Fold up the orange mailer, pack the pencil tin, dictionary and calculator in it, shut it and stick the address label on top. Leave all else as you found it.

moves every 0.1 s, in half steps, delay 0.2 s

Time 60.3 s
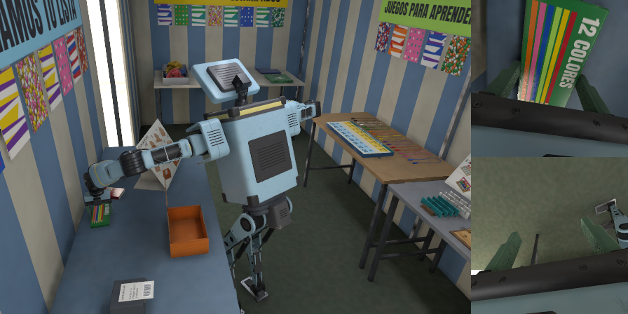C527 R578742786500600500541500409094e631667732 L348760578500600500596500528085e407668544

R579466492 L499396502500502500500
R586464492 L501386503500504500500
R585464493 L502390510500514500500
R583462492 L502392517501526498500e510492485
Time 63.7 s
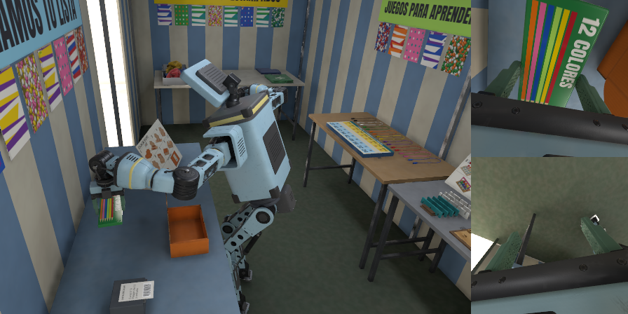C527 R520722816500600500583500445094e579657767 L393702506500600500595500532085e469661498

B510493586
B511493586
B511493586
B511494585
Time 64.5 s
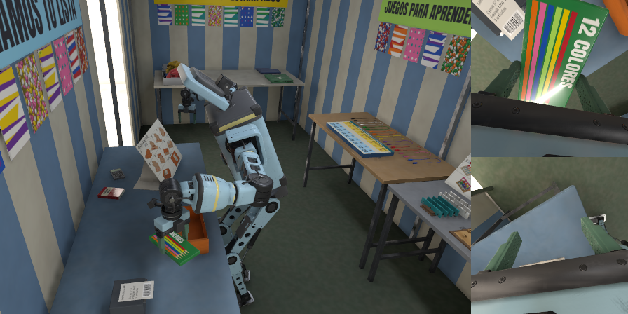C527 R418722792500600500600500495094e489657780 L469702461500600500565500576085e542661494

B509494575
B508494572
B508495568
B508495564
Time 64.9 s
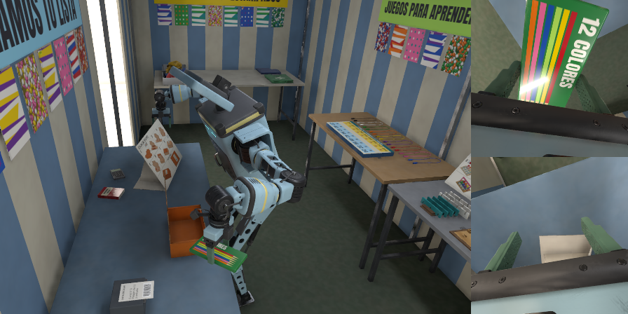C527 R380722765500600500598500519094e453657771 L507702456500600500545500589085e570661504

B507496559
B507496554
B506496549
B505496544
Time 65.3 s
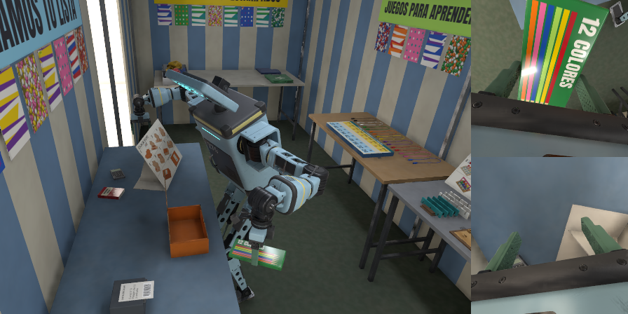C527 R358722741500600500594500535094e432657761 L534702457500600500530500596085e586661513

B504497538
B504497532
B503498526
B502499520
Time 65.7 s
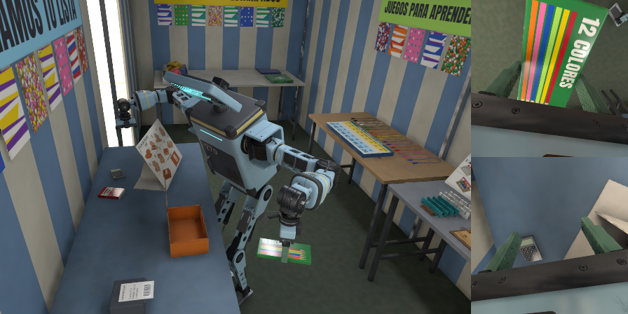C527 R342722718500600500588500548094e411657747 L558702462500600500515500599085e601661526

B502499513
B501499506
hold
hold
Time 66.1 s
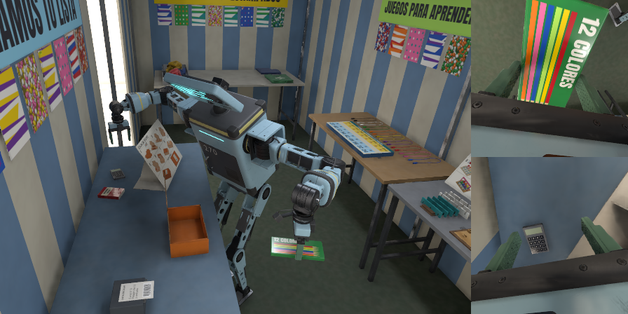C527 R337721708500600500585500553094e406657742 L566702465500600500510500599085e605661530

hold
hold
hold
R501520469 L466510525500512500500
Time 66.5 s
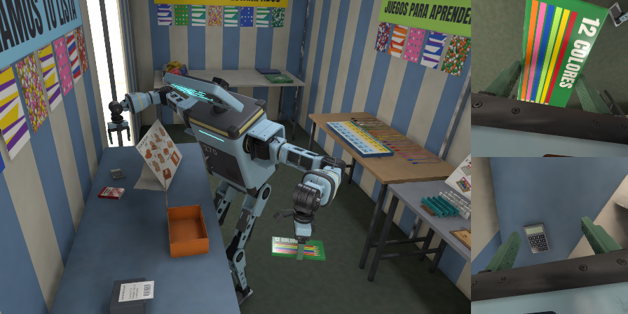C527 R337721708500600500585500553094e406656742 L566702465500600500510500599085e605661530

R502538437500502500500 L432520550500524500500
R502548424 L417524562500528500500
R501548426500502500500 L417522562502528501500
R501548426500502500500 L417524562502528501500
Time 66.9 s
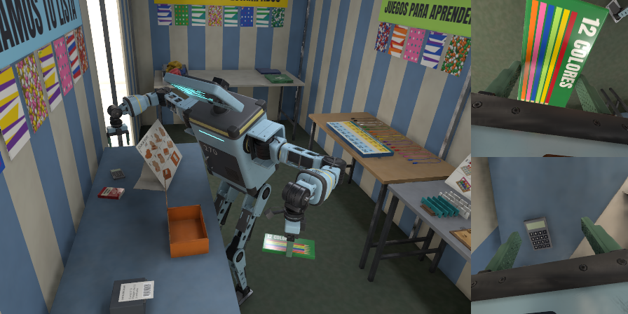C527 R337728698500600500585500552094e401658739 L555706473501600499524500597085e606660530

R501546426500504500500 L418524560502528501500
R501546426 L418522560500528500500
R503542431 L418522560500528500500
R503528456 L418524560502528501500
